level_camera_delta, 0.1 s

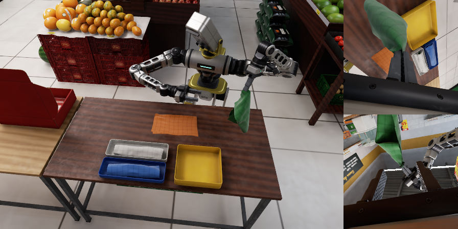R 151 889 1004, 93 -9 -35, 35 -1 94, 58. L 376 748 901, -29 92 -27, -63 -39 -67, 3. Base. Camera 1159, 0 72 69, 100 0 0

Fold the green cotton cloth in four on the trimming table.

R500500500 L500500500500500500498 B500500500
